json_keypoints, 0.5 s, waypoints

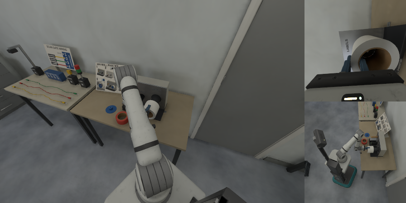R 421 -333 184, 41 -91 0, 0 0 -100, 23. Base. Head -46 44. Camera -19 91 842, 50 -52 -70, -72 -69 0
{"arm": {"points": [371.9, -223.2, 183.8, 421.3, -332.5, 204.9, 421.2, -332.5, 162.3]}, "base": [0.0, 0.0, 0.000], "head": [-0.804, 0.769]}

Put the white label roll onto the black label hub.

{"arm": {"points": [389.1, -261.8, 184.7, 438.5, -371.0, 203.8, 438.5, -371.3, 167.2]}, "base": [-0.2, 0.0, 0.000]}
